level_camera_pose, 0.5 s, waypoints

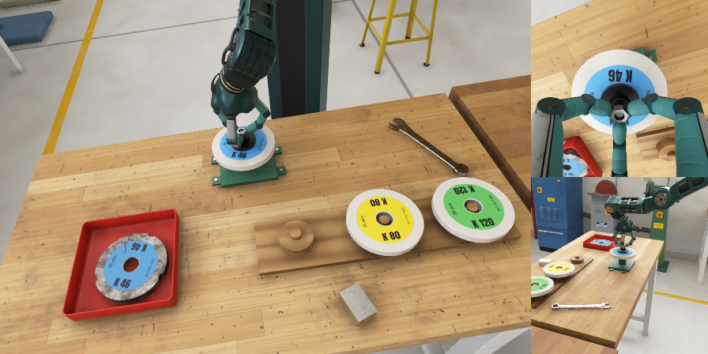R -106 586 606, 0 100 0, 76 0 -65, 25, tips 0 -21 136, 18 11 136, -18 10 136. Base. Camera 697, -7 77 63, 100 9 0
R473647402500600500576500435025t500500500i500500500m500500500 B500500500

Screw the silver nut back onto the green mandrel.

R474647402500600500593500536026t500499500
